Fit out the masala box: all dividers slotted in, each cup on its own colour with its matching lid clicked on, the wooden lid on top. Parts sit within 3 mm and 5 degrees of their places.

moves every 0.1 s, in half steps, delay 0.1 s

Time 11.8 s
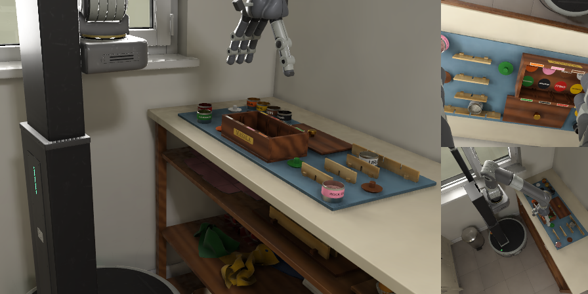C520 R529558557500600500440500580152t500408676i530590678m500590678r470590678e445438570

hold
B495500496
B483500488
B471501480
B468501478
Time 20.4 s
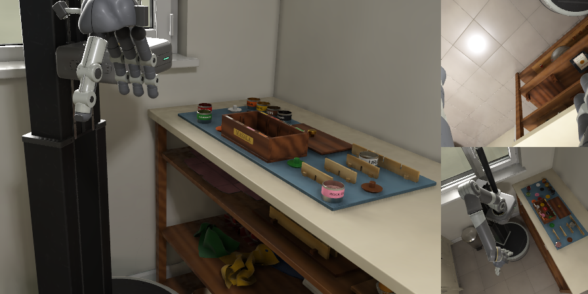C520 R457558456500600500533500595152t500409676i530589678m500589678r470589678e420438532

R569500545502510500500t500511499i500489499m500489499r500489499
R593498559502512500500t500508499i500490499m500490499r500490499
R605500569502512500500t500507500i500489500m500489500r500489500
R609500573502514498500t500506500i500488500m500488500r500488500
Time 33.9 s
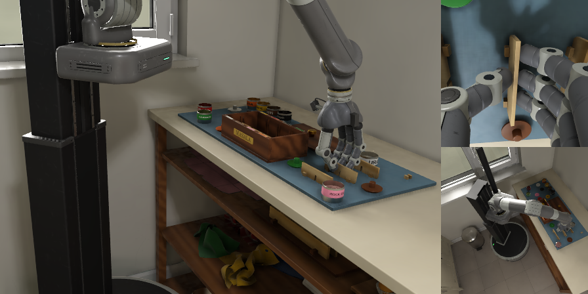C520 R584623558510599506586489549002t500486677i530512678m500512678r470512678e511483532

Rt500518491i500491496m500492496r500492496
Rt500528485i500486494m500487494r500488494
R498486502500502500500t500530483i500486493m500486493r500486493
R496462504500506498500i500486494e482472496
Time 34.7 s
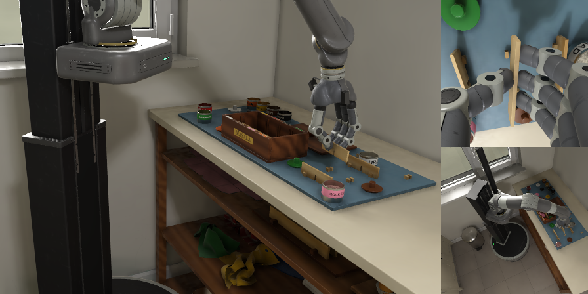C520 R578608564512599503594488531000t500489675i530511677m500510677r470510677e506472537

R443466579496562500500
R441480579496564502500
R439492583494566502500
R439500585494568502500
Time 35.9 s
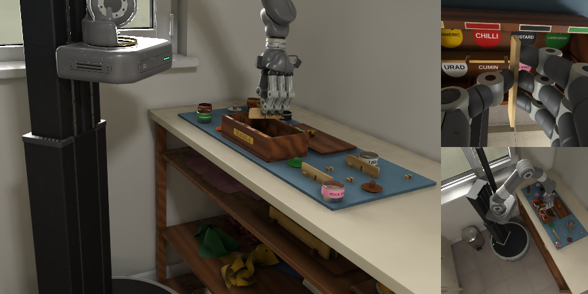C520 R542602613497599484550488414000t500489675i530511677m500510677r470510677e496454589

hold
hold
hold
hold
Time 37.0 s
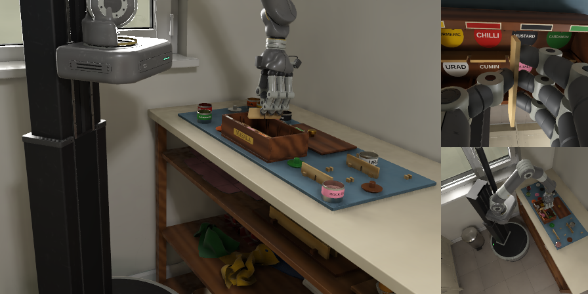C520 R542602613496599485549488414000t500489675i530511677m500510677r470510677e496455589

R496514504
R498520502500500498500
R500520500502500496500
R502518498504500492500
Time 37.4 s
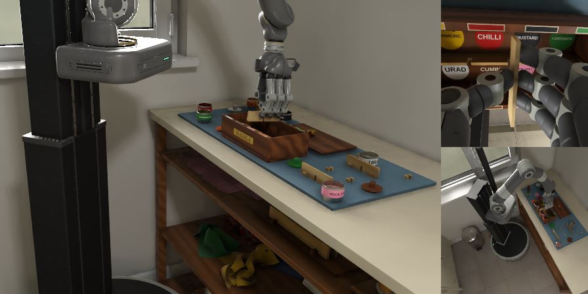C520 R541605614497599484550487414000t500489675i530511677m500510677r470510677e497456591

R498526498508500488500
R496536498508500486500
R496544498504500490500
R498548500502500496500
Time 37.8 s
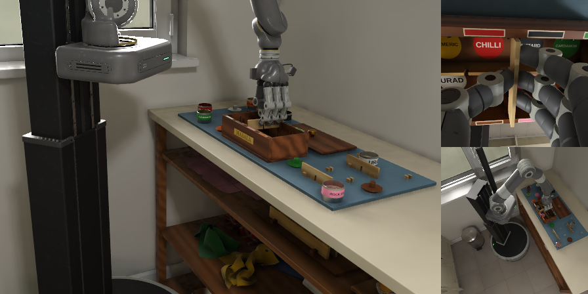C520 R541611613505599488549487414000t500489675i530511677m500510677r470510677e497457593

R500542500502500500500
R500528500
R500518500
R500512500502500500500
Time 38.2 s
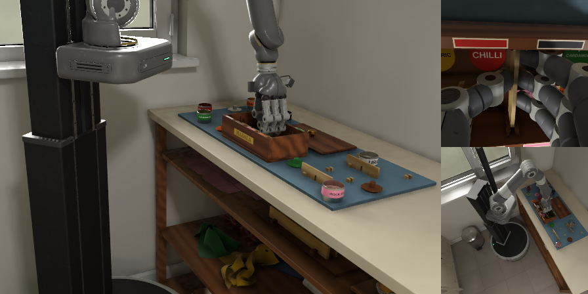C520 R541620614506599489549488414000t500489675i530511677m500510677r470510677e501462597

R500506500
hold
hold
R500500500t500514493i500492497m500492496r500493497
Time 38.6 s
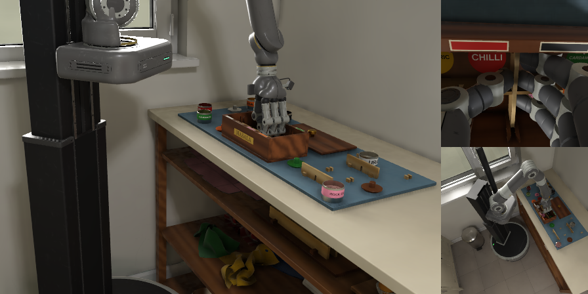C520 R541622613506599490549488413000t500489675i530511677m500510677r470510677e502463597

Rt500499500i500499500m500499500r500499500
R500498500t500499500i500501500m500501500r500501500
Rt500498500i500503500m500503500r500503500
R500496500t500497500i500504500m500504500r500504500
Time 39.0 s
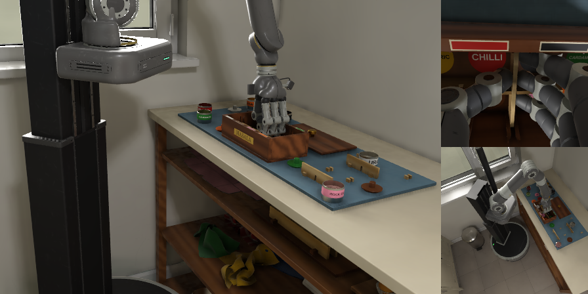C520 R541621614506599490549488413002t500486676i530512678m500511678r470511677e502463597

R500490500t500495500i500506500m500505500r500506500
R500472500t500494500i500504500m500504500r500504500
R500452498t500496500i500503500m500503500
R502436492500496502500r500501500e471460460
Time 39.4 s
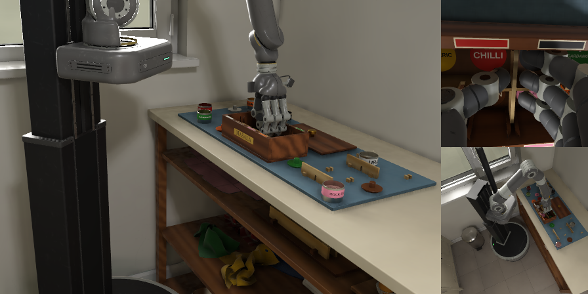C520 R541618614507599490549488413011t500482676i530517678m500516678r470517677e501461596

R504432482500488502500e471460450
R515452452498470500500e481470442
R527478426500450500500e497484432
R535496408500438502500e507496418
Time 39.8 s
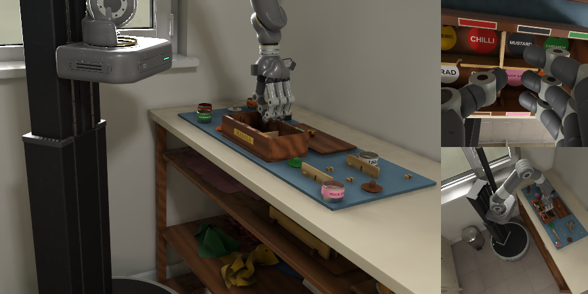C520 R543605608508599490559488420015t500480676i530518678m500518678r470518677e495453586

R539500399500432502500
R537500402500432500500
R535498404500434500500
R535500406500436500500
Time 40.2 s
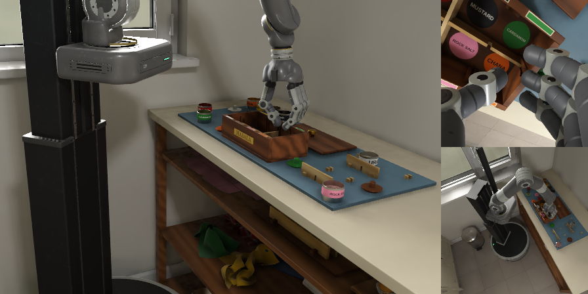C520 R551605587511599495590488458015t500480676i530518678m500518678r470518677e496453566

R535502406500436500500
R535502408500436500500
R535516408500438500500
R535540406500436500500
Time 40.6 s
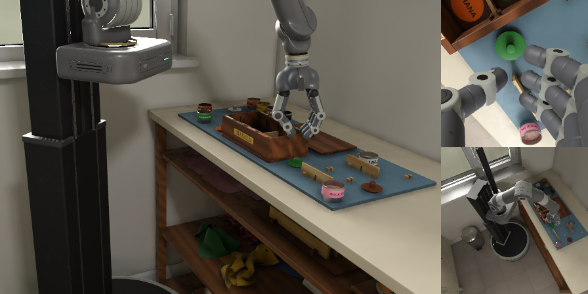C520 R559605567511599501599489506015t500480676i530518678m500518678r470518677e496457544

R531560420500444500500
R521568442500460498500e521568436
R512560470500478498500
R504544490
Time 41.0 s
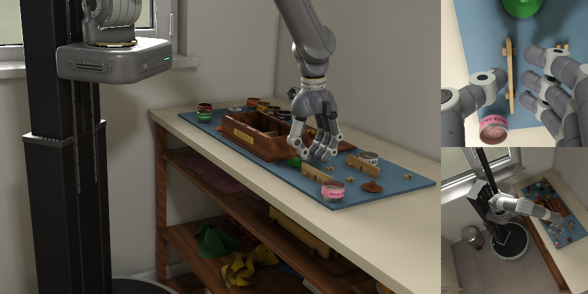C520 R565616549510599506589489545015t500480676i530518678m500518678r470518677e499471525

R500524500498498500500
hold
R500500502
hold
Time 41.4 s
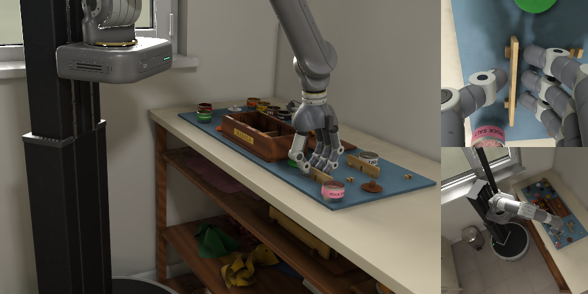C520 R566623548510599506587489548015t500480676i530518678m500518678r470518677e502476524

hold
Rt500504500i500496500m500496500r500497500
hold
Rt500504500i500496500m500496500r500496500
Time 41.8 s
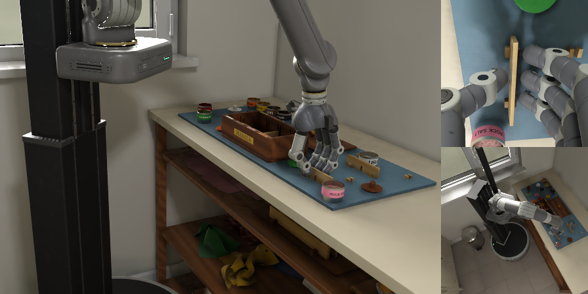C520 R566623548510599505587489548012t500481676i530517678m500516678r470517677e502476524

Rt500504500i500496500m500496500r500496500
Rt500504500i500496500m500496500
Rt500504500i500496500m500496500r500496500
Rt500499500i500496500m500495500
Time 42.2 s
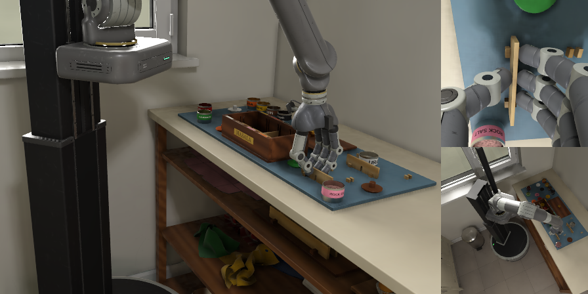C520 R566623548510599505587489548003t500485676i530512678m500512678r470513678e502476524

Rt500499500i500501500m500501500r500500501
Rt500511495i500496498m500495498r500496498
Rt500524488i500490495m500490495r500490495
Rt500530483i500485493m500485493r500485493
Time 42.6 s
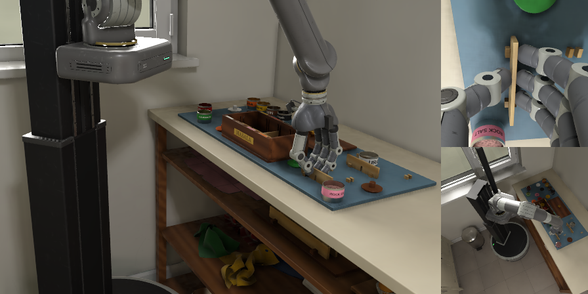C520 R566623548510599505587489548001t500487675i530511677m500511678r470511678e502476524

Rt500528485i500485493m500485493
R500486500t500527485
R498464502500502498500
R490440520500512498500
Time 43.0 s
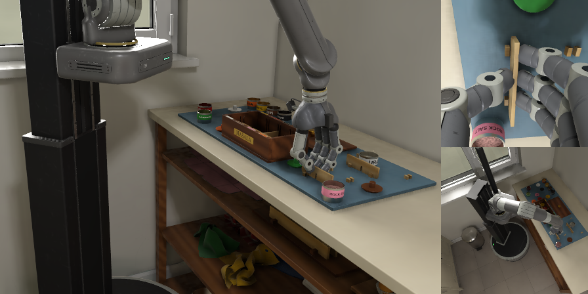C520 R566621548510599505587489548000t500488675i530510677m500510678r470510677e501475524

R481420548498526498500
R471424574498540500500
R463444594496552500500
R461466601496556500500e493448606
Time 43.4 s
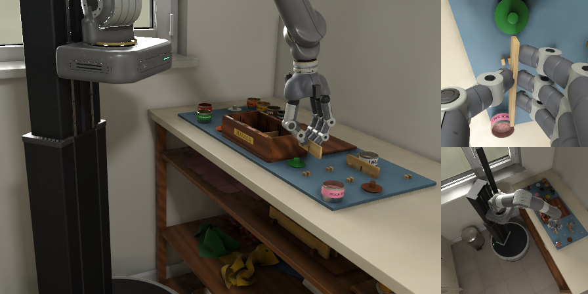C520 R561605560512599501596488526000t500488675i530510677m500510678r470510677e495461535

R461482601496556500500
R461496597496556502500
R461500599498558502500
R461500603498558502500
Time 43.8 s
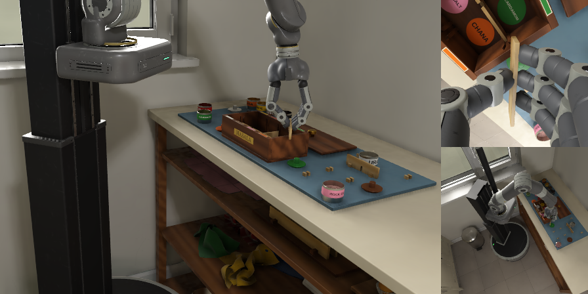C520 R552602582511599493598488483000t500488675i530510677m500510678r470510677e495452558

R459500607496560502500
R455500615496564502500
R456500619496566504500
R455500615496566504500e505516572
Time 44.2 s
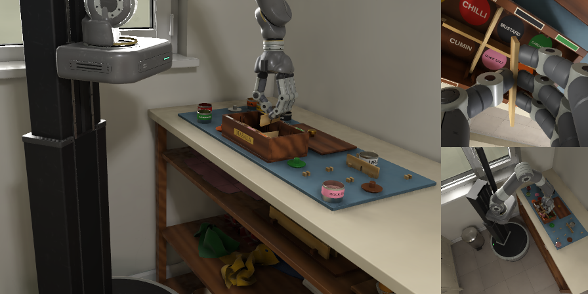C520 R542602607505599487579488440000t500488675i530510677m500510677r470510677e495452579

R461500599498558504500e505516556
R471500572500542502500e503514540
R483500544500524502500
R492500516500510502500
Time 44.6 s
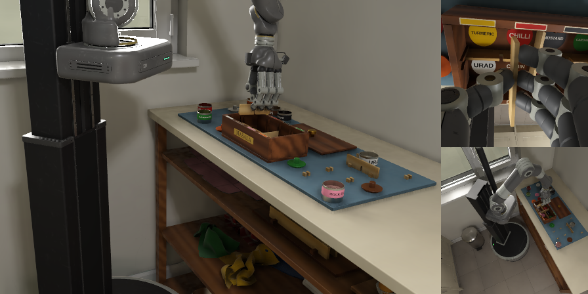C520 R535602626497599484552488415000t500488675i530510677m500510677r470510677e495455592

R500500502
hold
hold
R500512502500500498500
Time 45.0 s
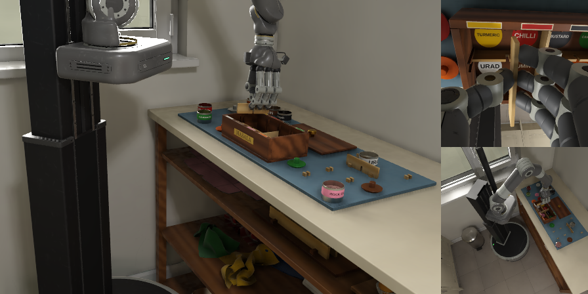C520 R534602627496599484549488414000t500488675i530510677m500510677r470510677e496455594

R500524502500500496500t500526486m500484493
R500524502502500494500
R500520500504500490500
R496526498506500486500
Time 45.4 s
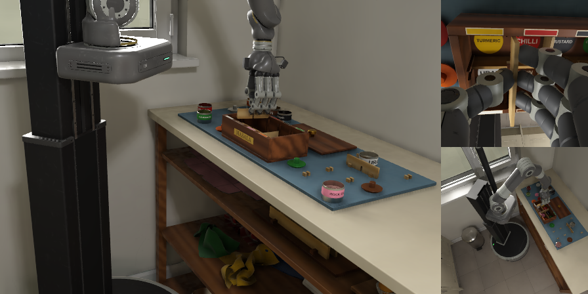C520 R534606628499599485549487414000t500488675i530510677m500510677r470510677e496457596

R494536498508500486500
R496546498506498492500
R498548498
R500540498504500502500
